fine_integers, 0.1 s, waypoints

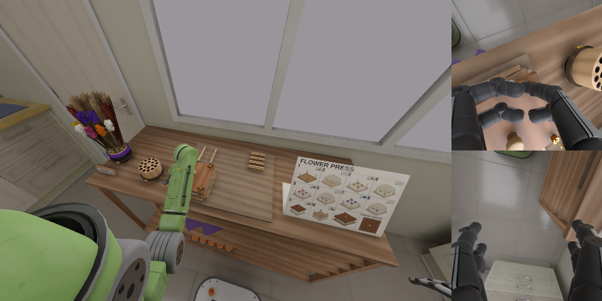R 236 -553 153, 0 0 -100, 98 22 0, 126, tips 18 -74 147, 18 74 147, -18 74 147, -18 -74 147. L 461 375 103, 0 42 -91, 38 84 39, 0, tips 1 -4 144, 18 -11 108, -18 -11 108, -18 11 109. Base. Camera 111 19 752, 69 18 -70, 25 -97 0
23630,-55290,15277,-19612,-24536,-3,12610,1842,-7385,14667,1842,7367,14672,-1842,7368,14672,-1842,-7368,14672,46113,37543,10293,-5839,-29285,-6452,0,62,-422,14421,1842,-1126,10837,-1842,-1107,10817,-1842,1108,10876,0,0,0

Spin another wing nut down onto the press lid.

23600,-55295,15290,-19425,-24641,-15,12610,1842,-7381,14668,1842,7362,14674,-1842,7362,14675,-1842,-7362,14675,45862,39301,10233,-5808,-29146,-6433,0,74,-331,14507,1842,-1201,10912,-1842,-1138,10882,-1842,1118,10869,-31,20,3
